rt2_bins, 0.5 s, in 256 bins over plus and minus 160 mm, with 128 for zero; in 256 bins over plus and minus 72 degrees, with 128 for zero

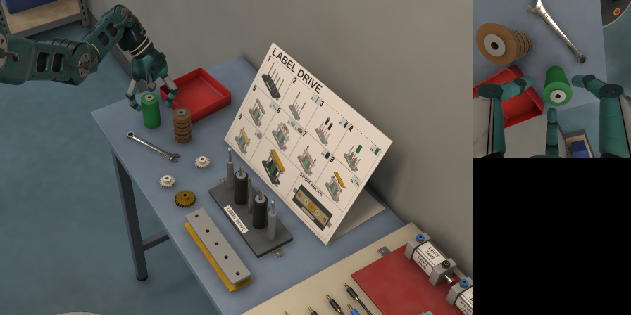R 516 266 90, 0 0 -100, -60 80 0, 74, tips 0 -45 152, 40 23 152, -39 22 152. Base. Camera -37 -922 1263, 39 56 -74, 82 -57 1

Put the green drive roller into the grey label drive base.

0 128 128 128 128 128 128 149 128 135 128 127 127 128 133 125 128 128 128 128
